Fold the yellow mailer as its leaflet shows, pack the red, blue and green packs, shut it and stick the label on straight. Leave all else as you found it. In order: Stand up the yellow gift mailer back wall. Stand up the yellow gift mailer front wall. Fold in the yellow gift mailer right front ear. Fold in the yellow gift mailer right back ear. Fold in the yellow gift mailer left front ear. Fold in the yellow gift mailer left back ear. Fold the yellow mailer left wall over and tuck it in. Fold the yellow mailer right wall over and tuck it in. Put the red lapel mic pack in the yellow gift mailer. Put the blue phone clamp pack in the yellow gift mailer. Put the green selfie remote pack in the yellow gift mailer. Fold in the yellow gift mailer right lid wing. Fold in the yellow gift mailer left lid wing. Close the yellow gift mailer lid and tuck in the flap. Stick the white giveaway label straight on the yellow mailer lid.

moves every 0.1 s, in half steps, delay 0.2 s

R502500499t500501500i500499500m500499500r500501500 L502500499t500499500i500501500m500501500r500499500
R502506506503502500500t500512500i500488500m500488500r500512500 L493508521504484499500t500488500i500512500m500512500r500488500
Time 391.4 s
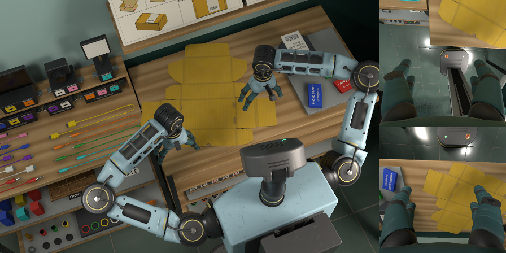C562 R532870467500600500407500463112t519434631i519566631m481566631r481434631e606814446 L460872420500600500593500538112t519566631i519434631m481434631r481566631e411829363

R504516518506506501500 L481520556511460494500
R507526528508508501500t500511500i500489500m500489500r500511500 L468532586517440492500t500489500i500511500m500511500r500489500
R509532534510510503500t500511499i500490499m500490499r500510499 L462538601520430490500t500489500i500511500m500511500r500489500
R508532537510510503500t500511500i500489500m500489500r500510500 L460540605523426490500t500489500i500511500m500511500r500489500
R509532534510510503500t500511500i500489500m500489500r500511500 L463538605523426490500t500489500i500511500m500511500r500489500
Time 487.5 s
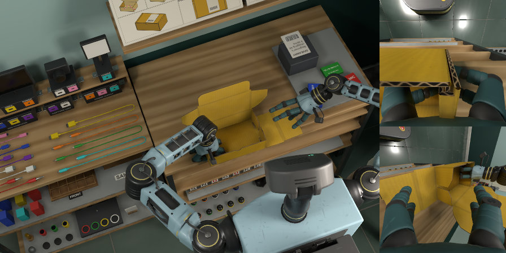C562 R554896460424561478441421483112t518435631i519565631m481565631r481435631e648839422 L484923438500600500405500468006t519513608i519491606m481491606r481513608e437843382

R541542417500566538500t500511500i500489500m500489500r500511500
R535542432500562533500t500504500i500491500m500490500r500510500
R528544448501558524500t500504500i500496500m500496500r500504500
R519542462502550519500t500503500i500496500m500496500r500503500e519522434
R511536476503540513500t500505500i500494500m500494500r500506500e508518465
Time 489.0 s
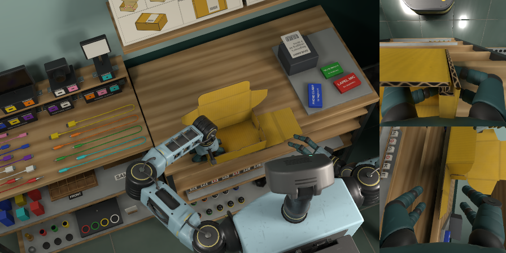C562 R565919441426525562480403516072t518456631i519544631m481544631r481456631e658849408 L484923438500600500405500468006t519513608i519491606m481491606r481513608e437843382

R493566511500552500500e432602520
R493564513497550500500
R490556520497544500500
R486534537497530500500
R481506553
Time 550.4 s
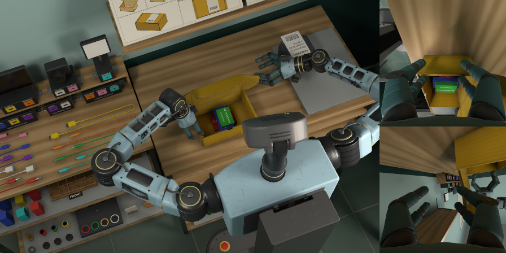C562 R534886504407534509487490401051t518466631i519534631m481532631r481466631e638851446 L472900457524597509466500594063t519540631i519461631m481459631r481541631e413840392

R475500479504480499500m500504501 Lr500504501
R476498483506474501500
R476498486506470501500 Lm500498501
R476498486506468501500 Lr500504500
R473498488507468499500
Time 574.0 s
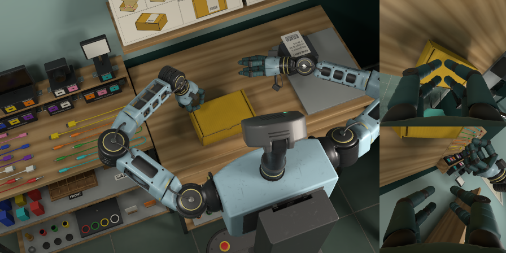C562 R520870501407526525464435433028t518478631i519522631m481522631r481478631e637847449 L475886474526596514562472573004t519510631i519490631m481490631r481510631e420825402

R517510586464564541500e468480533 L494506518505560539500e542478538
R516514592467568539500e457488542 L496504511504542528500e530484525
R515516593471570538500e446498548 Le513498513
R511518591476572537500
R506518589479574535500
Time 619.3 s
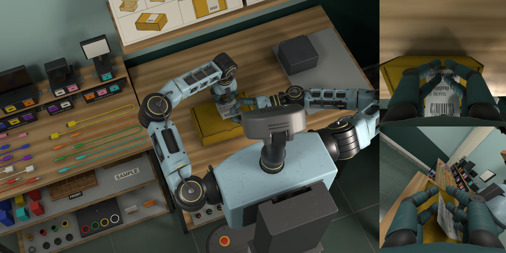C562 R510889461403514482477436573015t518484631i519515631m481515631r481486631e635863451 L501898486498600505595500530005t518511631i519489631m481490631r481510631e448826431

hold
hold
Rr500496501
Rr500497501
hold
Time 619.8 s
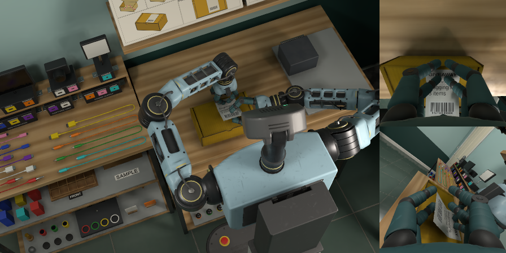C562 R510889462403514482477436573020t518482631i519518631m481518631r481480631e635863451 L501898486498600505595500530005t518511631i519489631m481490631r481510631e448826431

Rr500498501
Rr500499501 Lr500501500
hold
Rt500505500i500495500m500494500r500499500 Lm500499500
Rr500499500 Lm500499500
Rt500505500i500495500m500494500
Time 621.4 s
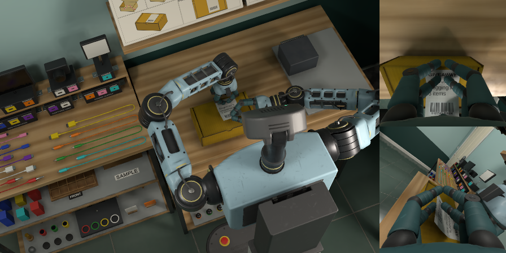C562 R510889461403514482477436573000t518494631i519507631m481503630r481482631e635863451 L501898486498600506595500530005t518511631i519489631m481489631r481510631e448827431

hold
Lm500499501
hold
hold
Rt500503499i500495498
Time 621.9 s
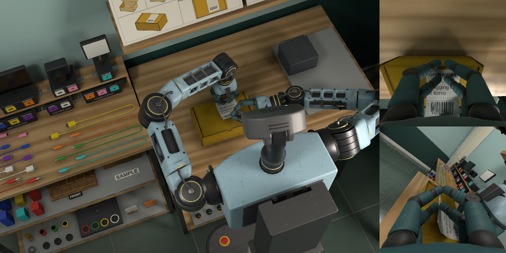C562 R510889461403514482477436573000t518494631i519507631m481500630r481485630e635863451 L501898486498600505595500530005t518511631i519489631m481490631r481511631e448826431

Rt500499499i500499499m500503500r500501500 Lm500498501
Rt500492500i500506500m500511501r500499501 Lr500501501
Rt500488500i500511500m500516501r500497501
Rm500514501
hold
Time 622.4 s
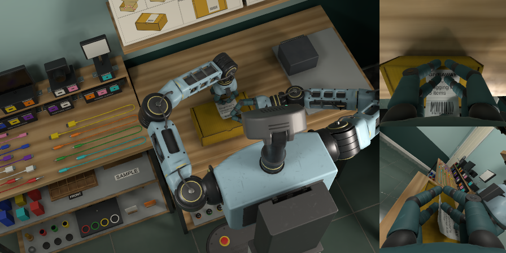C562 R510889461403514482477436573000t518492631i519508631m481503630r481485630e635863451 L501898486498600505595500530005t518511631i519489631m481490631r481510631e448826431

Rt500499500i500502500r500498501
hold
Rr500498501
hold
hold
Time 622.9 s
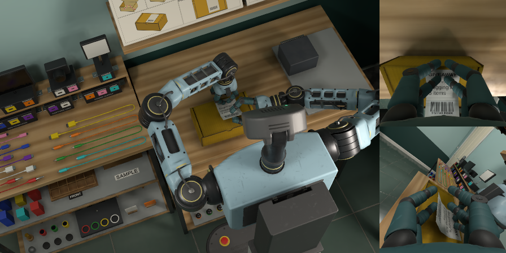C562 R510889461403514482477436573019t518483631i519517631m481517631r481483631e635863451 L501898486498600505595500530005t518511631i519489631m481490631r481510631e448826431

Rr500499500
Lr500502501
R496500498
hold
hold
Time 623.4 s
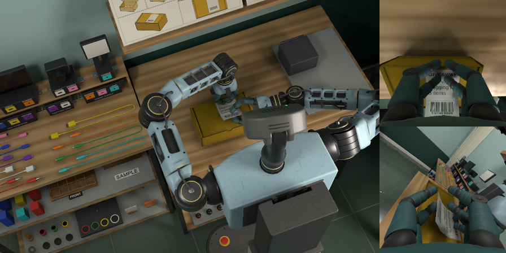C562 R510889461403514482477436573018t518483631i519517631m481517631r481482631e635863451 L501898486498600505595500530005t518511631i519489631m481490631r481510631e448826431

R497500500
Rr500501500
Rr500501500
hold
R499502496
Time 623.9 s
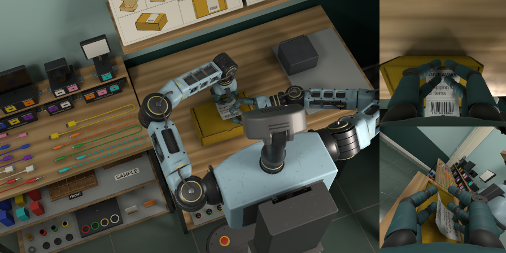C562 R510889461403514482477436573018t518483631i519517631m481517631r481482631e635863452 L501898486498600505595500530005t518511631i519489631m481490631r481510631e448827431

R501502492
R501502489
R503502488
R501502492
hold
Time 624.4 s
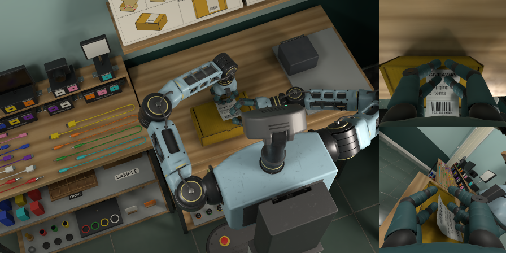C562 R510889460403514482477436573018t518483631i519517631m481517631r481483631e635863451 L501898486498600505595500530005t518511631i519489631m481490631r481510631e448827431

hold
R499502493
R503504488
R504504482 Lm500498501
R505504481
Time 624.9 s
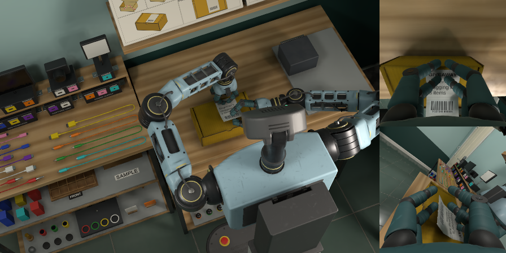C562 R510889459403514482477436573018t518483631i519517631m481517631r481483631e635863451 L501898486498600505595500530005t518511631i519489631m481490631r481510631e448827431

R508500481
R511496481
R516490485
R520486490
R516488495 Lm500498502
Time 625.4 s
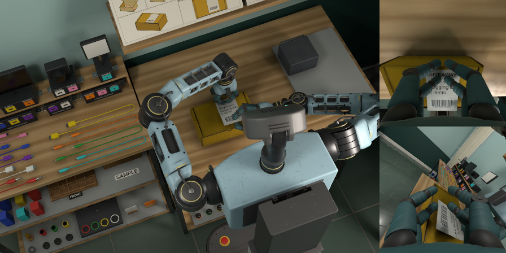C562 R512889455403514482477436573018t518483631i519517631m481517631r481483631e637862449 L501898486498600505595500530005t518511631i519489631m481490631r481510631e448827431

hold
Lr500502502
hold
hold
R525492516500494500500t500492500i500508500m500508500r500492500 L498500497503498500500
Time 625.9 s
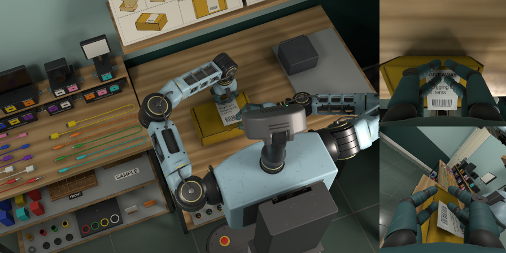C562 R515888454403514482477436573018t518483631i519517631m481517631r481483631e640859447 L501898486498600505595500530005t518511631i519489631m481490631r481510631e448827431

R550486532500488500500 L499484496503492500500
R571480546500484500500t500493500m500507500 L501480489503472500500
R574478546500484500500 L505482481502448499500m500499500r500501500
R576478545500484500500 L506490475500432497500m500501499r500499499
R574478546500484500500 L505496473498424497500
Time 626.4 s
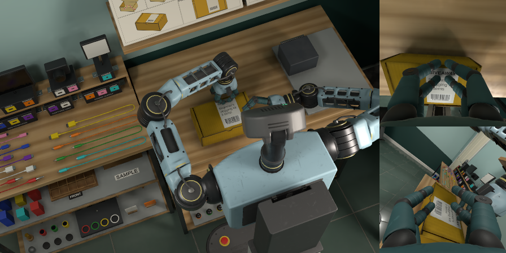C562 R522886458404515476473436572032t518476631i519524631m481524631r481476631e643855445 L501897485498600506594500535005t518511631i519489631m481488632r481512633e448825431

R574480549500484500500 L506500475498422497500r500499499e504488499
R574480549500484500500 L506500475498422497500e507484499
R574478546500484500500 L507500474498422497500
R572480543500484500500 L507498474499422496500
R548486528 L506498472499422496500
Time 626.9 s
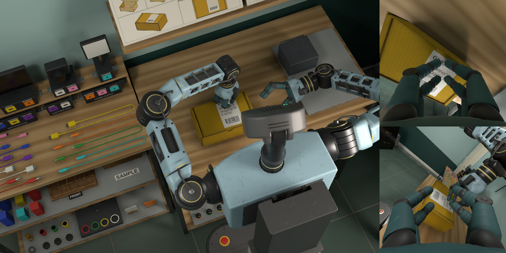C562 R540881470408515464463436568035t518475631i519525631m481525631r481475631e646848442 L503896480497600504556499583005t518511631i519489631m481489632r481511631e448822430

R524494514 L505498473498422497500
R504498502500498500500 L506500475498422497500
L506500475498424497500
L505504478498434497500
L504510482498446497500
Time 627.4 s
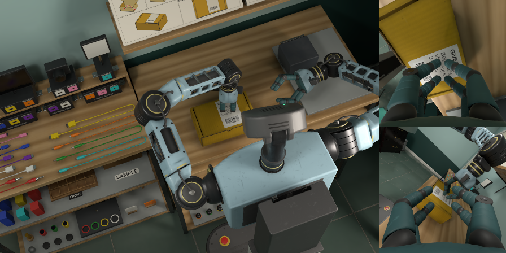C562 R549879475410515459460436566035t518475631i519525631m481525631r481475631e646847442 L505896474499600501500499600005t518511631i519489631m481489631r481511631e447819429

L500518487499468498500
L499522493
L499524496
L500522497
L500518497500500500500
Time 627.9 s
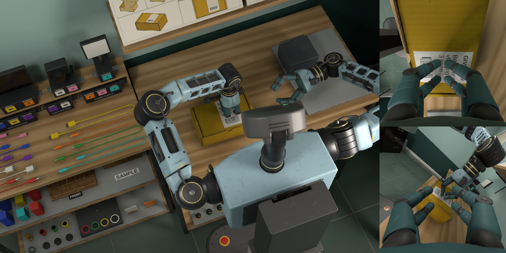C562 R549879475410515459460436566035t518475631i519525631m481525631r481475631e646847442 L505899472500600500470500595005t518511631i519489631m481489631r481510631e447819429

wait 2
Lt500500501
Lm500501500
Lr500501501
Li500501500
L499514496
L499498496
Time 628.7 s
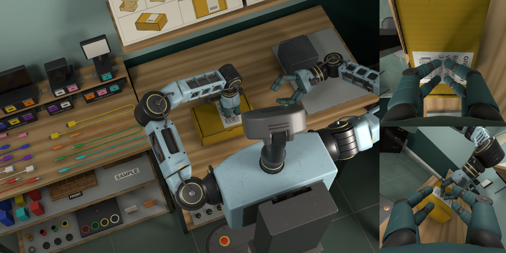C562 R549879475410515459460436565035t518475631i519525631m481525631r481475631e646848442 L505899472499600501470499595004t519510631i519489631m481489631r481510631e447819429

L501484494
L504482479r500502501
L509484463r500501500
L513494449r500499500
L513500449r500499500
L510508464m500499500
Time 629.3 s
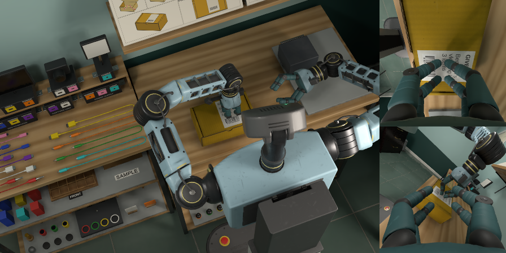C562 R549879475410515459460436566035t518475631i519525631m481525631r481475631e646847442 L506897469500600500470500595004t519510632i519490631m481490631r481511631e446818428

L505512481
L502516493e505502503
L500518497
L499518498
L498518497
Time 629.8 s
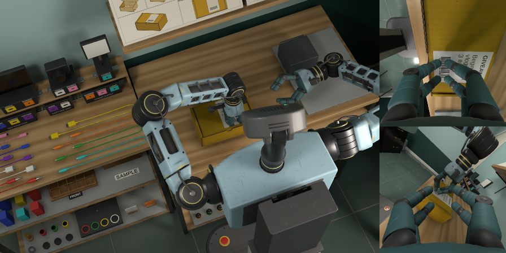C562 R549879475410515459460436566035t518475631i519525631m481525631r481475631e646847442 L508898463500600500470500595004t519510632i519490631m481489631r481510631e446817427

Lt500501500r500501500
L499518496
Li500499500
Lr500502501
hold
Lt500502501
hold
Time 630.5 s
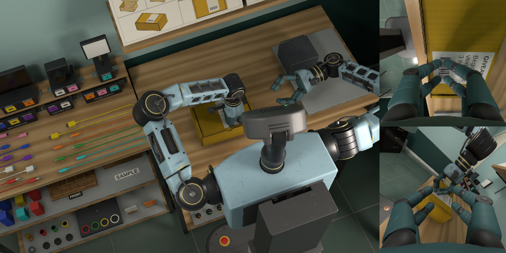C562 R549879475410515459460436565035t518475631i519525631m481525631r481475631e646848442 L508899463500600501470499595003t519510630i519490631m481490631r481510630e446817428

Lm500500501r500502502
Li500500501m500501500r500502501
Lt500498499i500505498m500506498r500496499
Lt500494498i500510496m500510496r500491497
Li500511495m500510496r500490496
hold
Li500506497
Lm500505498r500494498
R500498497 Lt500497499i500505498
Li500504498r500495498
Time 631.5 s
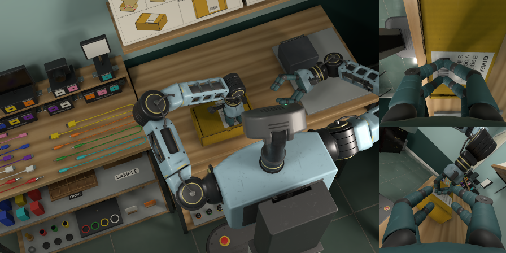C562 R549879475410515459460436565035t518475631i519525631m481525631r481475631e646847442 L508900463499600501470499595000t519508629i519495629m481495629r481507629e447817428

Lm500504498
hold
Li500505498m500505498r500494498
Lt500496499i500507497m500507497r500492497
Lt500495499i500508497r500491497
L499502493t500497499i500505497m500505497r500494497
L499478493t500507501i500494500m500494500r500505500
L491458492499500498500t500517502i500481502m500482502r500517502
R499498496 L477442493502498496500t500520502i500477502m500478502r500521502
L452446487502496493500r500517502
L423458479504492489500
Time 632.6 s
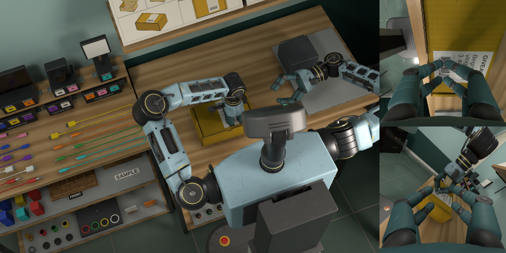C562 R549879475410515459460436566035t518475631i519525631m481525631r481475631e646847442 L508897463500600500470500595008t519514630i519490629m481489629r481511629e446816427

L401466474504490486500
L389472473504490486500
L387472472504490486500
L388472471504490486500e416518393
L388472471504490486500e427522387
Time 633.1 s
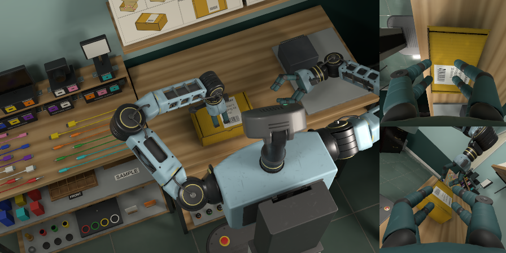C562 R549878475410515459460436566035t518475631i519525631m481525631r481475631e646847442 L492887459508600504465499594040t519528631i519472631m481472631r481528631e428813413

L388472471504490486500e437526384
L388474471504488486500
L387474472504488486500
L407480476504490489500
L444488483
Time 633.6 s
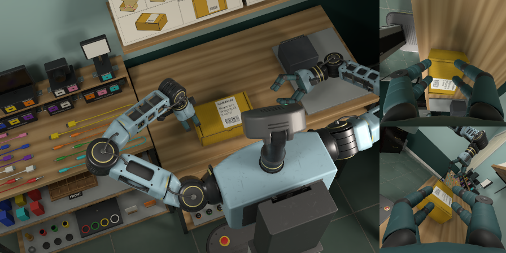C562 R549878475410515459460436566035t518475631i519525631m481525631r481475631e646847442 L468881454519598509458500591041t519528631i519472631m481472631r481528631e412819388

hold
L496498498
hold
hold
hold
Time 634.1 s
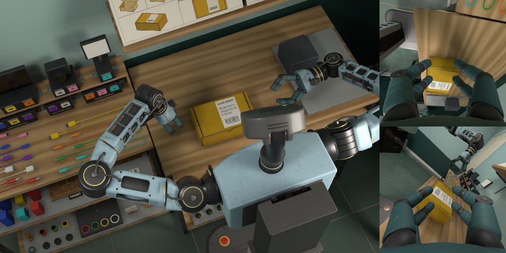C562 R549878475410515459459436565035t518475631i519525631m481525631r481475631e646847442 L456878451523597512454500589041t519528631i519472631m481472631r481528631e408824376

hold
hold
hold
hold
hold
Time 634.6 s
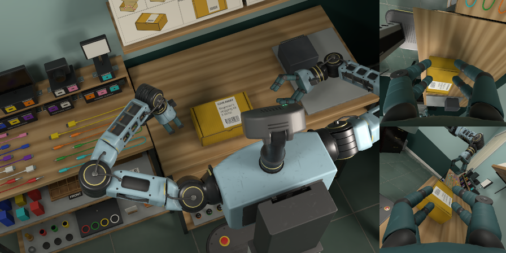C562 R549878475410515459459436565035t518475631i519525631m481525631r481475631e646847442 L456878451523597512454500589041t519528631i519472631m481472631r481528631e408824376

hold
hold
hold
hold
hold
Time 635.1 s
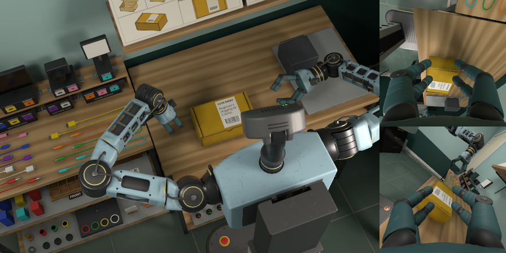C562 R549878475410515459459436565035t518475631i519525631m481525631r481475631e646847442 L456878451523597512454500589041t519528631i519472631m481472631r481528631e408824376

done
